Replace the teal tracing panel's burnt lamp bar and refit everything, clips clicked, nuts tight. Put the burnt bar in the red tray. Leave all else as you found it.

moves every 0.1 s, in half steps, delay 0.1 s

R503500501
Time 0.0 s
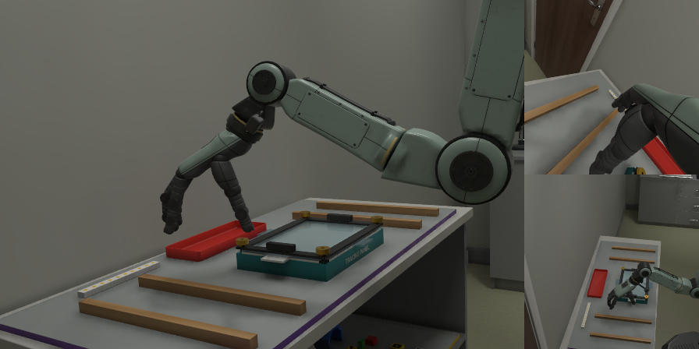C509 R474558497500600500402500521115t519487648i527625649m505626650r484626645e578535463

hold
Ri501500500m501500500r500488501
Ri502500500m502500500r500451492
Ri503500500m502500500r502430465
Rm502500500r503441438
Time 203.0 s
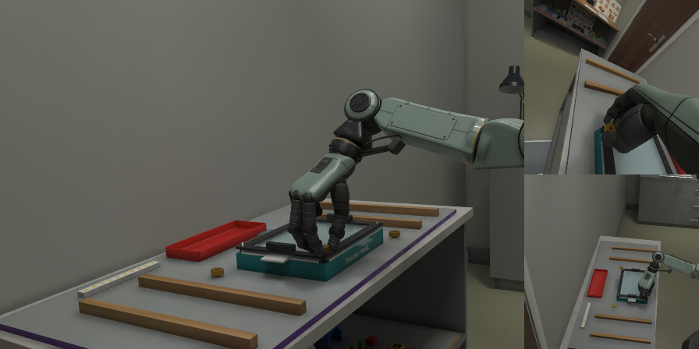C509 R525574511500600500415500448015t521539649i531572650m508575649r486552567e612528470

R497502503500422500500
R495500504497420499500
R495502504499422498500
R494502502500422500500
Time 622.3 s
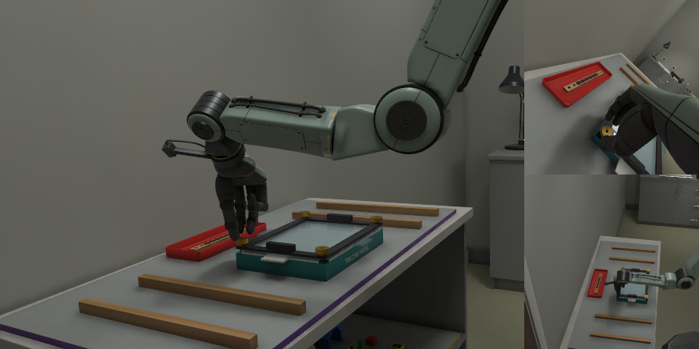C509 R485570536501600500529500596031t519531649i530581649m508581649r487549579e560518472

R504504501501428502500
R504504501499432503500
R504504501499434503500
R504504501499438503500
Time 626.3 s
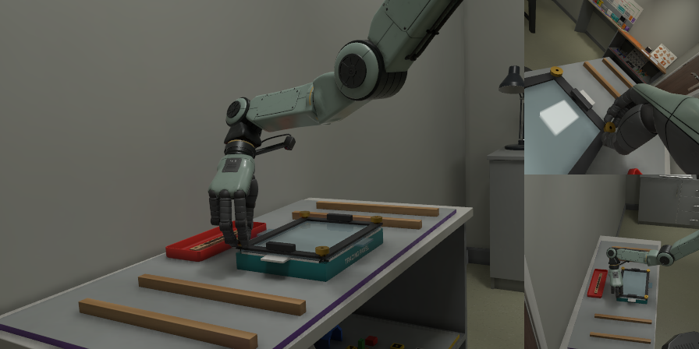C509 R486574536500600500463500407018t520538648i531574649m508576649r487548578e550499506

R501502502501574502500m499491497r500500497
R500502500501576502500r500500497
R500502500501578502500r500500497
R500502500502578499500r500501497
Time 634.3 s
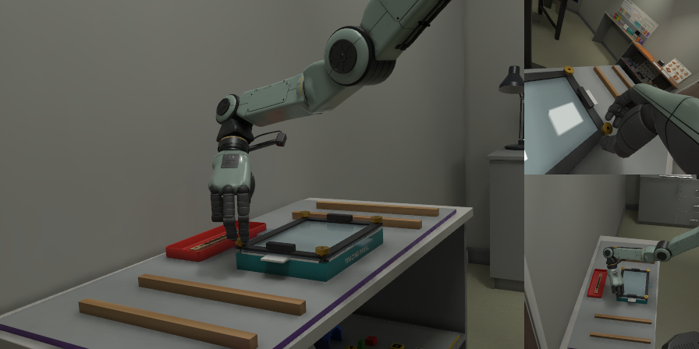C509 R486572536499600500488500401028t519531649i531581650m508574646r486549580e543492509

Rm501513507
Rm501515507
Rm501516507
R503520497501500496500m501516507
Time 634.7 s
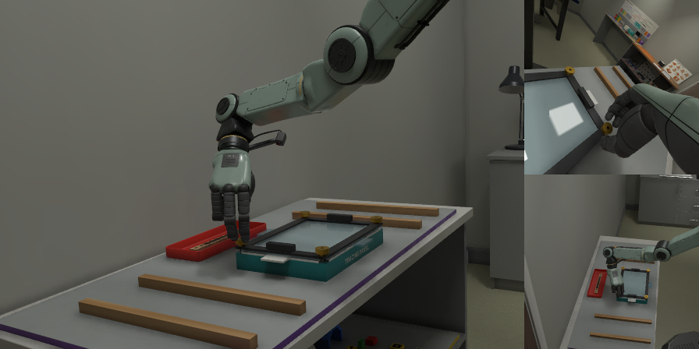C509 R486572537499600500488500401029t519531649i531581650m508576647r486549580e543491509

Rm501517507
Rm500501500
R496500495m499492497
Rm499490496
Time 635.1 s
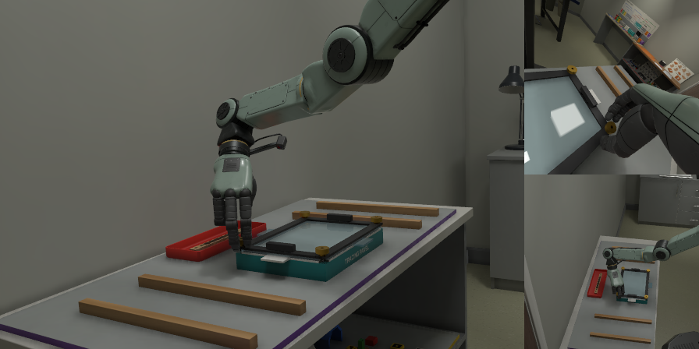C509 R487574537500600500488500401036t519531649i531581650m509590653r486549580e542491509

R498504494500500500500
R497502497
R497494499
R498484501
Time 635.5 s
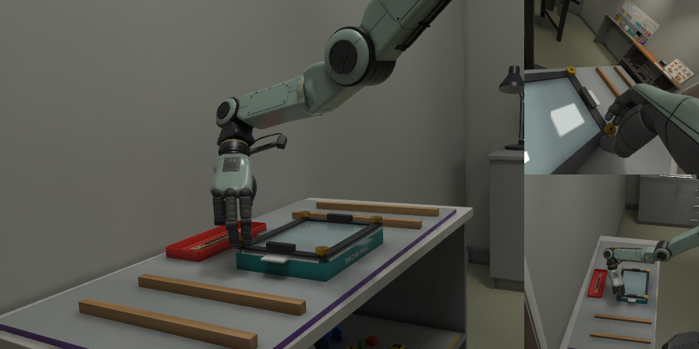C509 R487574536500600500488500401032t519530649i531581650m508582650r486549580e542492508

R500480500
R500482500
R500490500
hold
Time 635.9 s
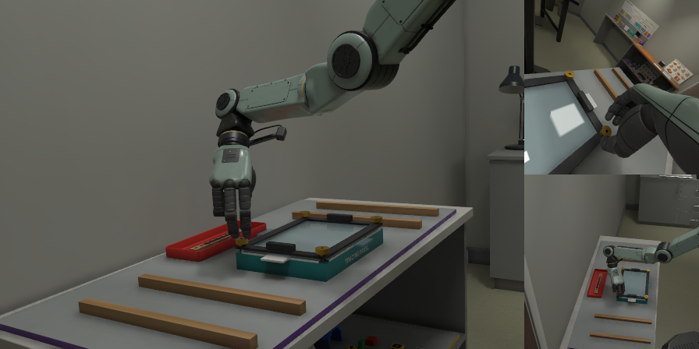C509 R487569536500600500488500401032t519530649i531581650m508582650r486549580e544494507

hold
hold
hold
hold
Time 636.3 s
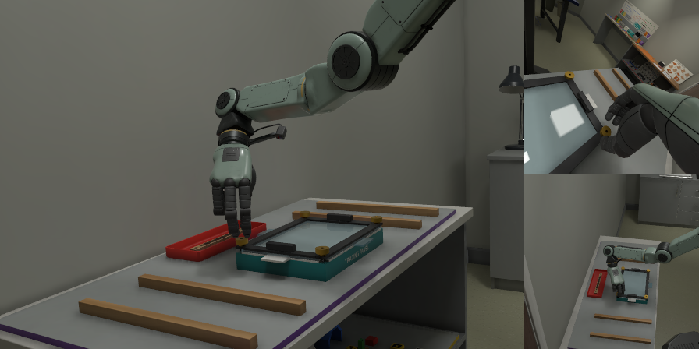C509 R487569536500600500488500401032t519530649i531581650m508582650r486549580e544494507

R495504497
R492504496
hold
hold
R497504499
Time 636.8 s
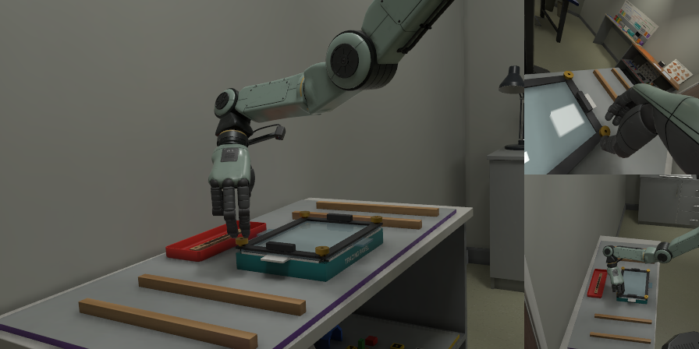C509 R486569536500600500488500401032t519530649i531581650m508582650r486549580e544493508

R497514497
R494522495
R494526495
R496524499
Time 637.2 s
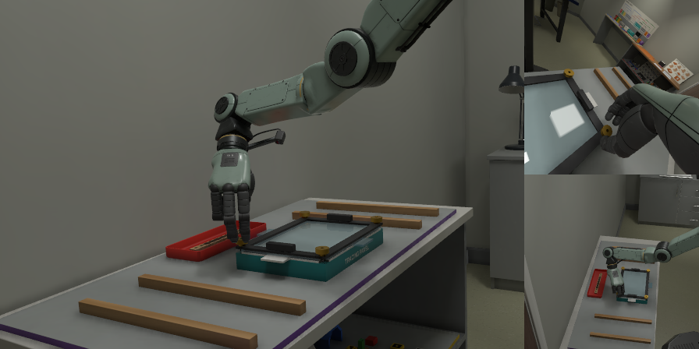C509 R486572536500600500488500401032t519530649i531581650m508582650r486549580e543493508

hold
R497506499
hold
hold
hold
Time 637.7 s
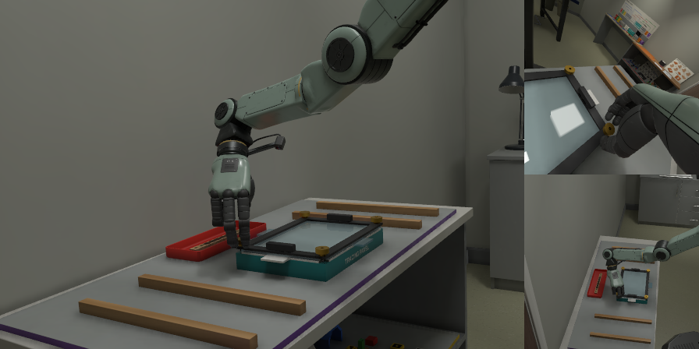C509 R486574536500600500488500401032t519530649i531581650m508582650r486549580e542491509

hold
hold
R495502497
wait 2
R497504499
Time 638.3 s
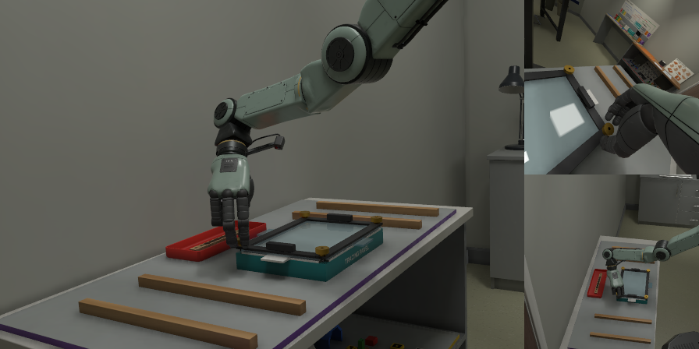C509 R486574535500600500488500401032t519530649i531581650m508582650r486549580e541491509

hold
Rt500503500i500497500m500497500
R498502501500502500500t500506500i500496500m500495500
R498504501500504500500t500509500i500496500
R499504498500506500500t500504500i500496500m500495500
R499504498502508499500t500498500i500496500m500495500
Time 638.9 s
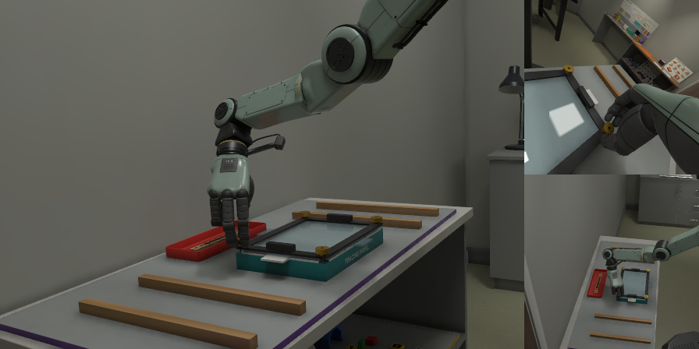C509 R486574536500600500486500401023t519535649i531577650m508577650r486549580e542491509

R499506498502514499500t500501500i499500500m501500500
R499504498500528500500t501507498i499499499m500499499r500500499
R499504498500546500500t501513497i499497499m500497498r500500496
R499502498500558500500
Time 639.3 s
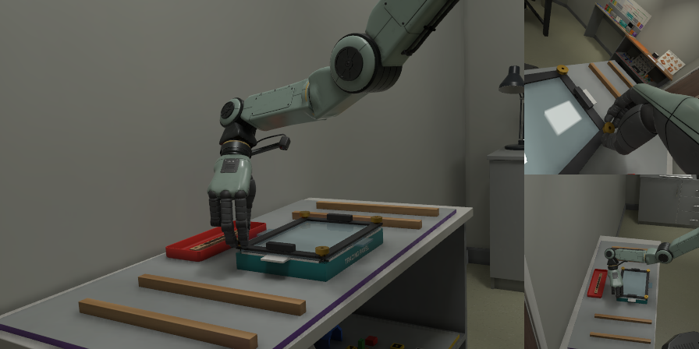C509 R486575536500600500474500404020t519536649i530575650m508575650r486549579e546496506

R499502496500566500500t502512497i499495499m500496499r500500496
R498502494500572500500t503514496i499494498m500495498r500500497
R496502495501578502500t503516495i499493497m499494497r500500497
R496504495501580502500r500501497
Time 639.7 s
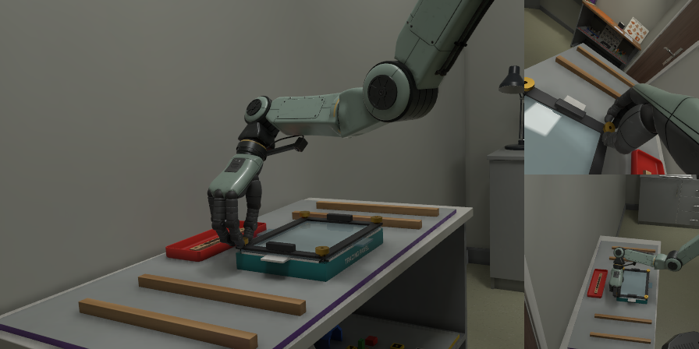C509 R486575536501600500431501427017t518539648i530575649m508574649r486549574e559509497

R496502495500578500500t503516495i499492498m500494498r500501497
R496502495500578500500m500494498r500501497
R494502495503574501500
R494502495503568501500r500501497
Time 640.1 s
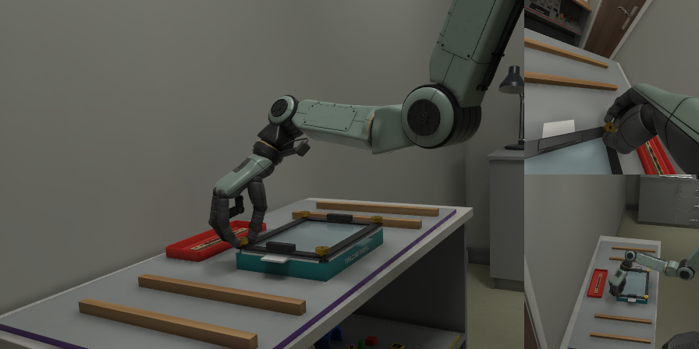C509 R486575536501600499402500479015t518539648i531574649m508573649r486550571e571519483

R494502495503564501500
R494502495502560499500
R494502495502558499500
R494502495502556499500
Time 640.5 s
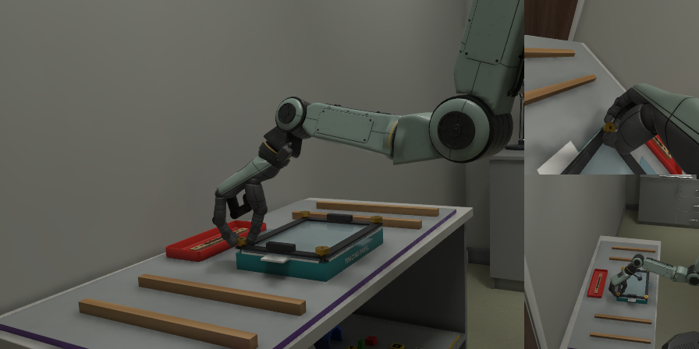C509 R486575536500600499404500528015t518539648i531574649m508573649r486551568e578523472

R494502495502556499500
R492502496502556499500
R492502496502556499500t505516496r500501500
R493502498502556499500
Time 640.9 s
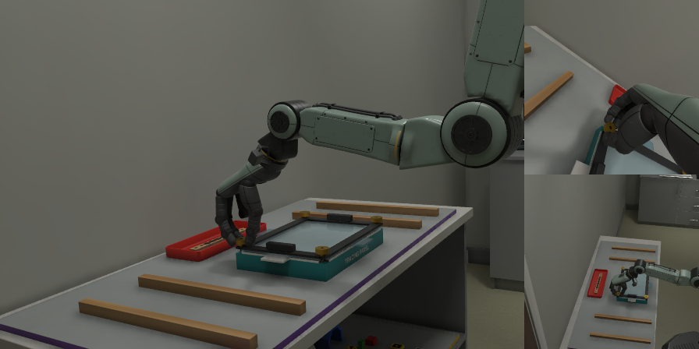C509 R486575535500600500425500566015t518539648i531573649m508573649r486551568e580524467

R493502498500554500500
R493502498500556500500
R493502498501562497500
R493502498501564497500
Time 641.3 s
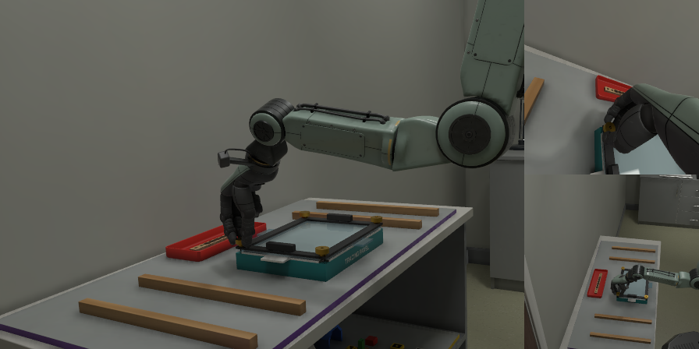C509 R486575535499600499459500591015t518539648i531574649m508573649r486552568e576523466

R491502499501568497500
R491502499499572498500
R492502500499576498500
R492502500499578498500
